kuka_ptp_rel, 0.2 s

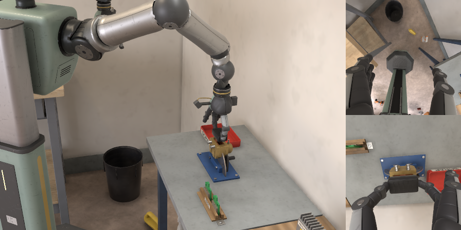R joints 30 122 -66 110 -51 15 52, 226 -644 148, 0 0 -100, 78 62 0, 58, tips 0 -39 144, 23 92 138, 0 37 146, -23 92 138. L joints 131 3 -115 96 -63 38 -87, 484 -33 317, 0 0 -100, 0 -100 0, 126, tips 0 76 145, 23 -74 147, 0 -74 147, -23 -74 147. Torso joints 740. Base. Camera -1090 -1027 912, 82 35 -46, 40 -92 1

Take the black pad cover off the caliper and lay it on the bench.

R: PTP_REL {A1 0.13, A2 1.57, A3 2.79, A4 1.74, A5 -2.16, A6 1.15, A7 0.78}
R: GRIP(43.4)
R: SET_index({index_x 0.0, index_y -1.6, index_z 0.4})
R: SET_ring({ring_x 0.0, ring_y -1.6, ring_z 0.4})
L: PTP_REL {A1 -0.02, A2 -0.13, A3 -0.03, A4 -0.16, A5 -0.01, A6 0.06, A7 -0.04}
